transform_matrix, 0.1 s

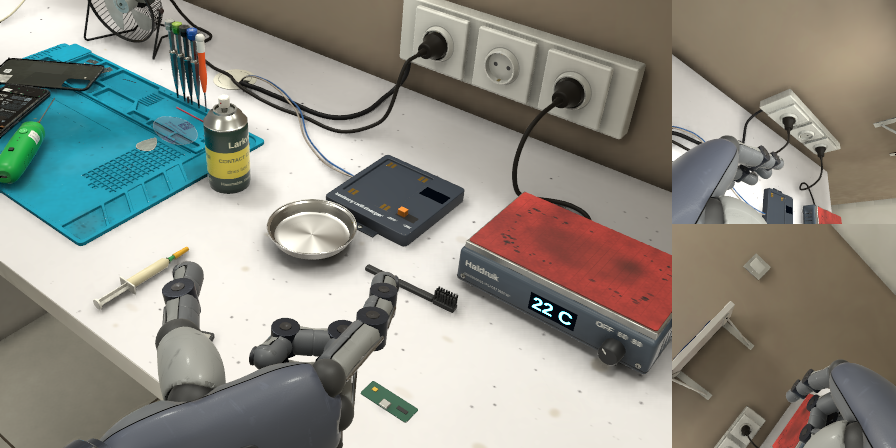R 571 -256 283, 17 98 -6, 98 -17 3, 62, tips 15 -6 124, 15 99 125, 6 43 74, -10 40 66, -22 39 60. L 441 392 240, 67 -75 2, -69 -60 41, 96, tips 15 12 123, 21 -106 124, 4 -106 125, -13 -107 122, -28 -104 102. Camera 564 -576 568, 8 79 -61, 100 -9 2
right matrix: -0.016 0.985 0.172 0.571 0.066 -0.171 0.983 -0.256 0.998 0.027 -0.063 0.283; gripper: 0.062; thumb: 0.015 -0.006 0.124; index: 0.015 0.099 0.125; middle: 0.006 0.043 0.074; ring: -0.010 0.040 0.066; little: -0.022 0.039 0.060
left matrix: 0.295 -0.686 0.665 0.441 0.285 -0.601 -0.747 0.392 0.912 0.410 0.018 0.240; gripper: 0.096; thumb: 0.015 0.012 0.123; index: 0.021 -0.106 0.124; middle: 0.004 -0.106 0.125; ring: -0.013 -0.107 0.122; little: -0.028 -0.104 0.102

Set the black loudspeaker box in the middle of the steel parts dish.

right matrix: -0.057 0.992 0.114 0.565 0.169 -0.103 0.980 -0.240 0.984 0.075 -0.162 0.271; gripper: 0.043; thumb: 0.015 0.007 0.120; index: 0.015 0.084 0.117; middle: 0.006 0.043 0.075; little: -0.021 0.039 0.060
